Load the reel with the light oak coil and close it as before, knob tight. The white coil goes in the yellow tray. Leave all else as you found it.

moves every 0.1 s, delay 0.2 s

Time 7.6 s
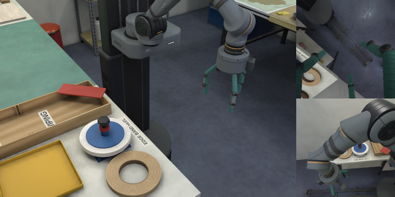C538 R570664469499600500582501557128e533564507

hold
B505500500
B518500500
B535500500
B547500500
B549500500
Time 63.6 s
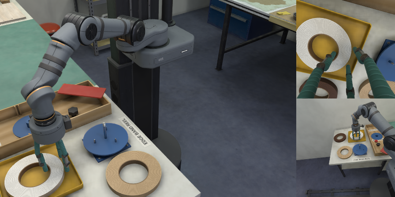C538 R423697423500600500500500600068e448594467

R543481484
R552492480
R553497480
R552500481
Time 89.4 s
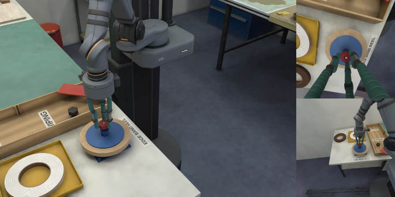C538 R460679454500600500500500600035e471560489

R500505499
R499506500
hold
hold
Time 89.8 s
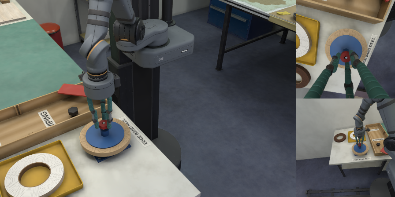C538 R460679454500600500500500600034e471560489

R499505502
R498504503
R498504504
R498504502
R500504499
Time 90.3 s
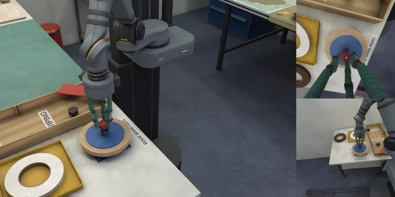C538 R460679454500600499500501600034e471559490

R500505496
R501505495
hold
R500506498
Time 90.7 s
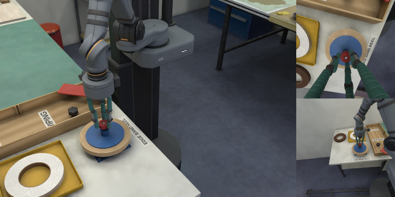C538 R460679454500600500500500600034e471560489

R499506500
hold
hold
R499505502
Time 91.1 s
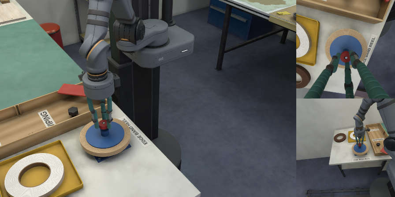C538 R460679454500600500500500600034e471560489

R500504503
hold
hold
R499504499
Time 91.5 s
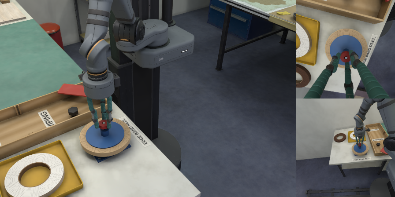C538 R460679454500600499500501600034e471559490

R499505496
R499505495
hold
R499506498
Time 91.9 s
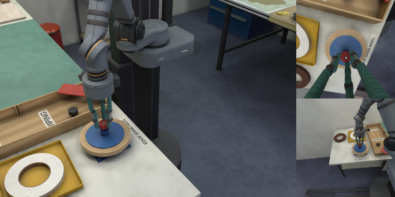C538 R460679454500600500500500600034e471560489

R499506499
R499506500
hold
hold
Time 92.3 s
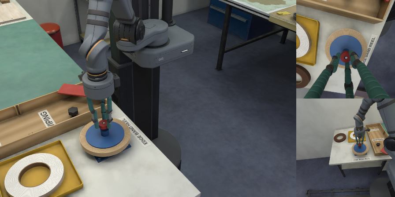C538 R460679454500600500500500600034e471560489

R501505501
R502504502
R502504503
R501504502
R498502499
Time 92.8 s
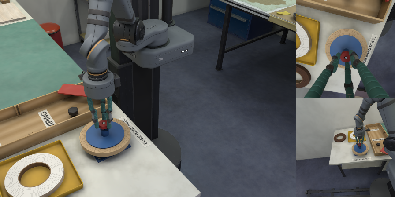C538 R460679454500600499500501600034e471559490

R496500496
R496500496
R497501497
R498501498
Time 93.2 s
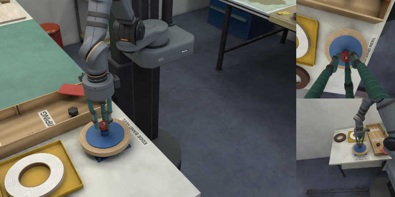C538 R460680454501600501500499600034e471560489

R499501499
R499501500
hold
hold
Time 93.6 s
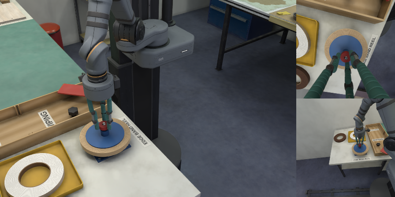C538 R460681454500600500500500600034e470560489

R499502500
R499505500
R499506500
R499505499500500500520
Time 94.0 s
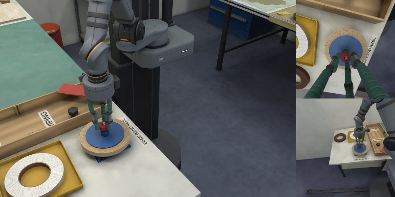C538 R460681454500600500500500600034e470560488

hold
R499500500
hold
hold
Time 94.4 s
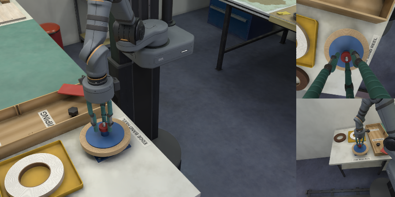C538 R459683454500600500500500600045e470561487

R501500500
hold
hold
hold
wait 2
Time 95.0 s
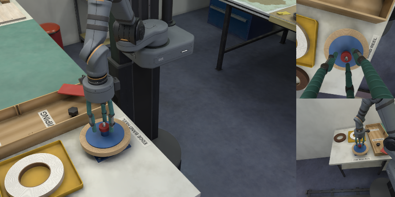C538 R460683454500600500500500600055e470561487

hold
R501495500
R500488501
R496479505
R489475511500500500507
R479480521
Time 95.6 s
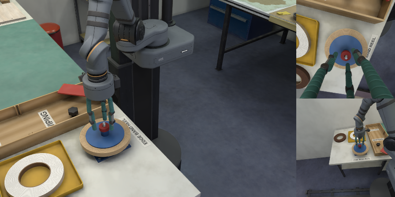C538 R460679454500600500500500600055e471560489

R471488530
R467495535
R466498536
R465500536
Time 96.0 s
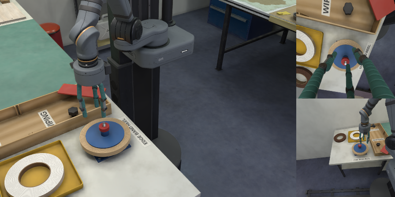C538 R450672464500600499500501600062e468556500

R465501536
R465503536
R466506535
R470516532
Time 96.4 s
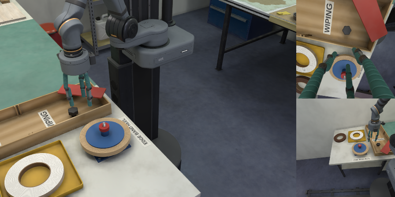C538 R435672480501600499500501600062e460554511

R474527527
R482534518
R490535509
R496527504
